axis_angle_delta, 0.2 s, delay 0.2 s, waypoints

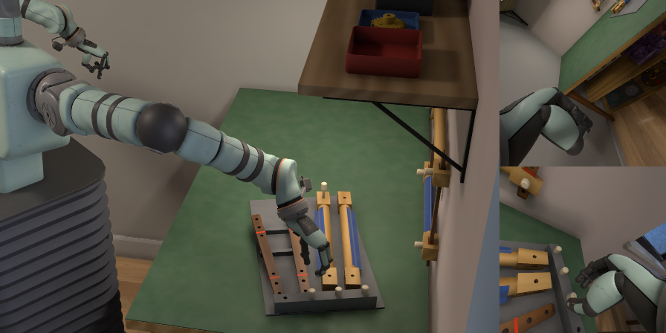R 314 -701 98, 1 -1 -100, -1 -100 1, 26, tips 13 20 104, 20 59 105, 6 58 106. L 392 289 158, 0 0 -100, -83 56 0, 0, tips 18 -37 68, 15 -39 104, 5 -37 63. Base. Camera -552 -1535 1084, 54 65 -53, 76 -64 -1

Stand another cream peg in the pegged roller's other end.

right position: -1.8 -1.6 -1.4; rotation: 0.01 0.02 -1.00 3.5; gripper: 2.6; thumb: 0.1 0.1 0.0; index: 0.1 -0.1 0.0; middle: 0.0 0.0 0.0
left position: 0.0 0.0 0.0; rotation: -0.04 0.75 0.66 0.3; thumb: 0.0 -0.1 0.0; index: 0.0 -0.1 0.0; middle: 0.0 0.0 0.0
base: 0.0 0.0 0.0
